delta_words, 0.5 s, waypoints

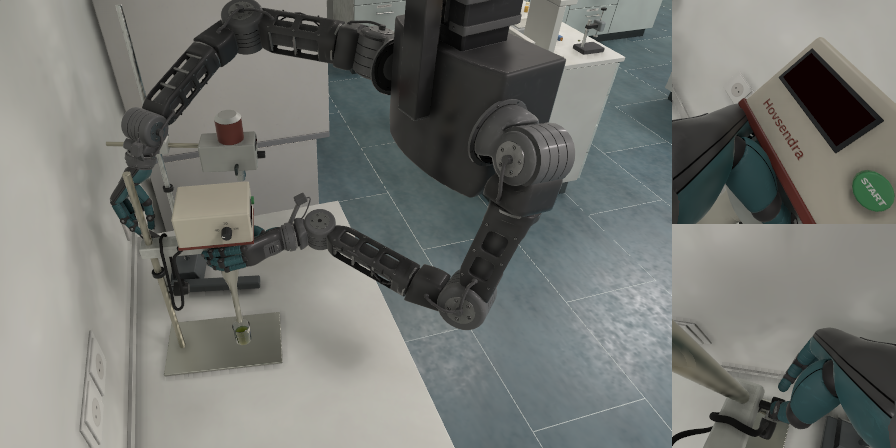R -438 753 889, 38 85 -37, -92 37 -10, 6, tips 15 32 124, 15 62 125, 7 44 74, -10 40 66. L -264 767 866, -92 8 37, 37 0 93, 96, tips 5 11 122, 17 -105 124, 2 -99 125, -14 -101 121. Base. Camera 1138, -1 64 76, 100 1 0

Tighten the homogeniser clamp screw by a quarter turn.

R left 3 up 5 near 2 tipaway 1 ccw 1 tipleft 8 open 1t500500500i500500500m500500500r500500500 L left 3 up 11 tipnear 1 cw 1 tipright 1 close 13t511455504i503524505m502517499r502507501 B500500500
